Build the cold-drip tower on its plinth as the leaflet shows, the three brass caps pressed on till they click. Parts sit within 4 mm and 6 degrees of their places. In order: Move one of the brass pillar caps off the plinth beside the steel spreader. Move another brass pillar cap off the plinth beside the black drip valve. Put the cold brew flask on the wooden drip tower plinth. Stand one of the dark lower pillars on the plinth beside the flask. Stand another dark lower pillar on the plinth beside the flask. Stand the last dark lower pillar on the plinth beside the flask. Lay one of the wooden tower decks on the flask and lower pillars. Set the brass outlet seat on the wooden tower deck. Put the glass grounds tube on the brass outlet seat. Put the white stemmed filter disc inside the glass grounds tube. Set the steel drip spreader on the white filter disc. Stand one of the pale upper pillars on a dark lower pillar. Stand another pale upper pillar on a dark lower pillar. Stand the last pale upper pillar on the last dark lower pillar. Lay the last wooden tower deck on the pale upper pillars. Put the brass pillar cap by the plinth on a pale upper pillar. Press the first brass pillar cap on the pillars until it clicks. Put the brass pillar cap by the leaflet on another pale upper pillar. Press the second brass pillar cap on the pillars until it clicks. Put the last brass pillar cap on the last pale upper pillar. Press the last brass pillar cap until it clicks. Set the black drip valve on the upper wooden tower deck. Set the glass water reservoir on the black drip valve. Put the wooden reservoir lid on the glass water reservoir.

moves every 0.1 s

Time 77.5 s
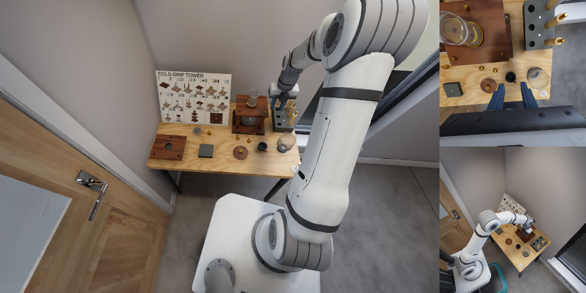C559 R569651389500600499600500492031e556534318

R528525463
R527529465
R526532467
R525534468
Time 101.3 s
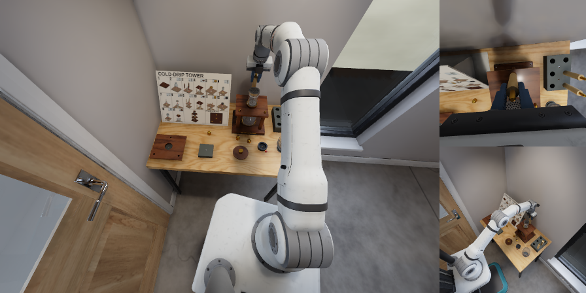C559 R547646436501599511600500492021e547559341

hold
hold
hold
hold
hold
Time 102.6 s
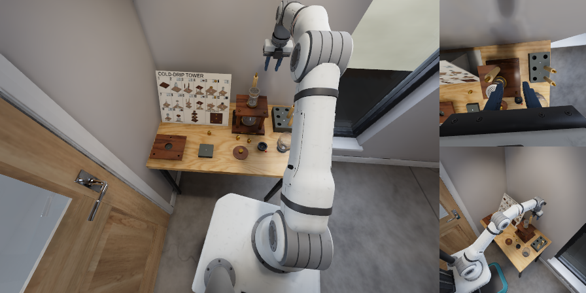C559 R565629433501600507600500492038e554554337

R544530491497500500500
R542533490497500500500
R539534491498500500500
R537536492498500500500
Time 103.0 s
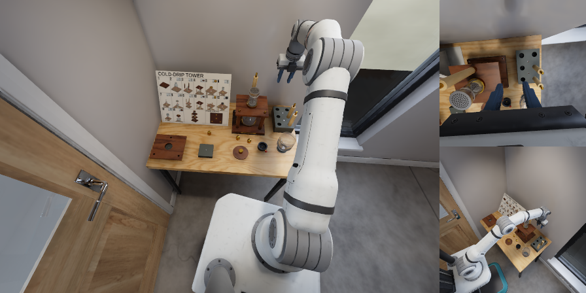C559 R582643428500600503600500492038e563558338

R537538492497500500500
R536539491
R535539491498500500500
R533538491
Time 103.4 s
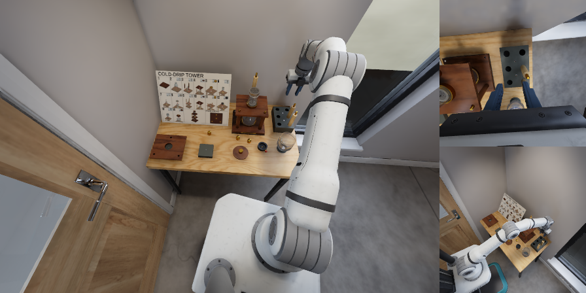C559 R598660425500600500600500492038e572567341

R529535493
R522528493
R512515496
R504504498
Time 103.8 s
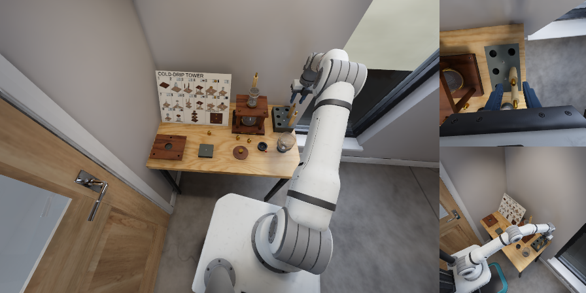C559 R606670422500600500600500492038e578573342

hold
hold
R500510500
R500520500
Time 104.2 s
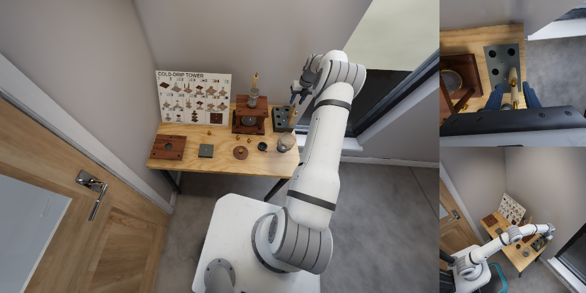C559 R606673423500600500600500492038e578574343

R500527500499501500500
R500527500
R500523500
R500516500
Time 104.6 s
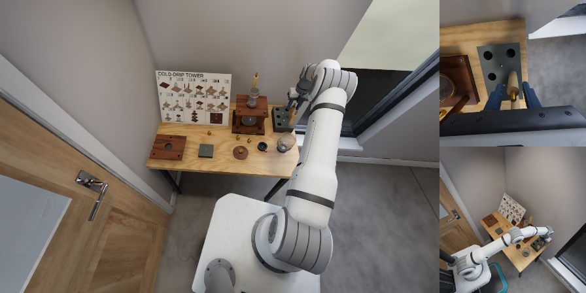C559 R606684422500600499600500491038e579581345

R500508499
hold
R500499500
R500499500500499500478
hold
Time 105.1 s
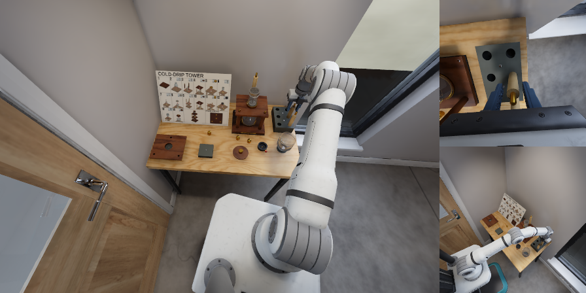C559 R606685422500600499600500492038e579582345

hold
hold
hold
hold
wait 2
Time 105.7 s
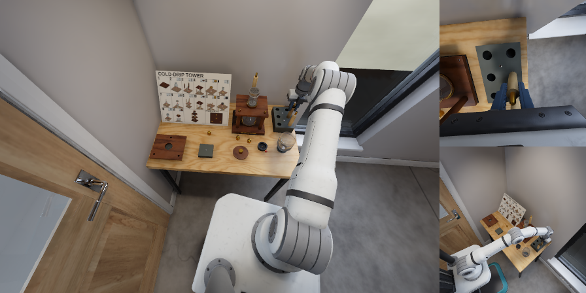C559 R606685422500600499600500492021e579582345

R500484500
R498467500
R492455499
R485453497
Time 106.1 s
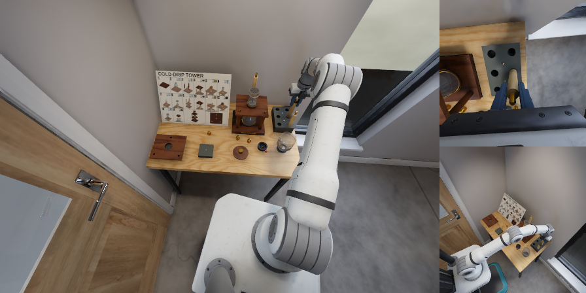C559 R605673422500600499600500492022e577574343

R476453495
R470456492
R464460490
R462463488
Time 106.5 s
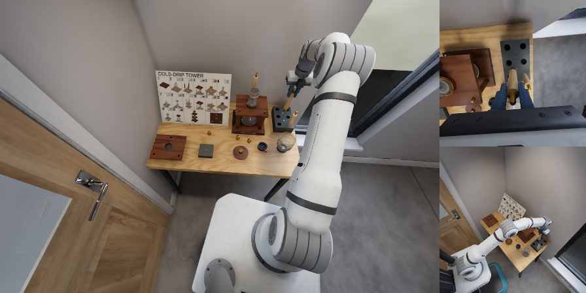C559 R592654419500600499600500492021e569559337

R461465486
R459468484
R457473483
R455477483
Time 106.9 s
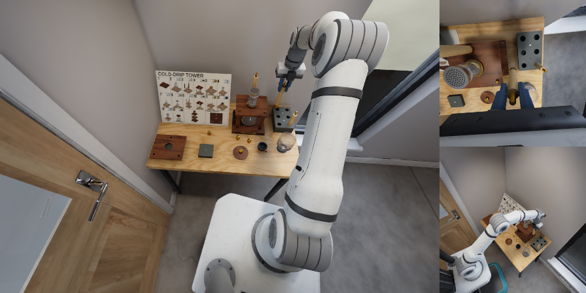C559 R574641413500600499600500492021e560545329

R452483483
R450489484
R448496488
R447502492
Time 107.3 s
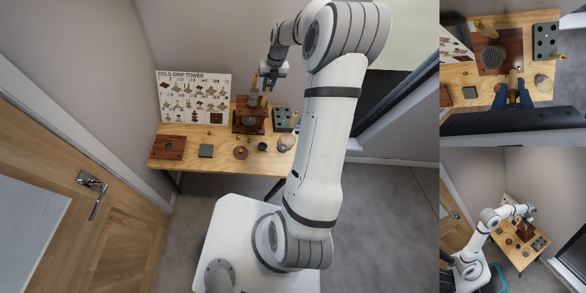C559 R553635406501600499600499492021e549538322

R448508499
R450511505
R458511508
R468508508
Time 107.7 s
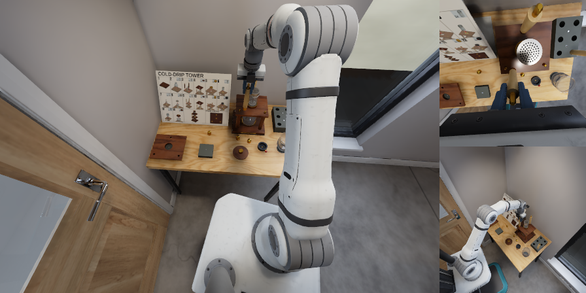C559 R532640407501600498600499492021e540540325

R483504504
hold
hold
hold
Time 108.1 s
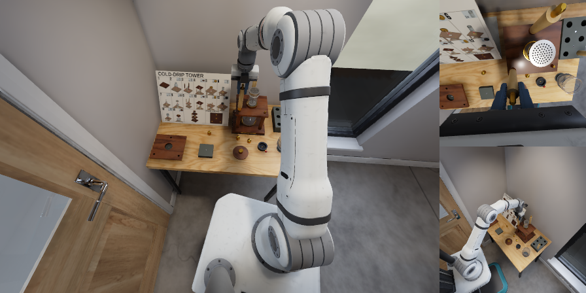C559 R527641409500600499600500492021e538541326

hold
hold
R500501501
R500503501
R501504501
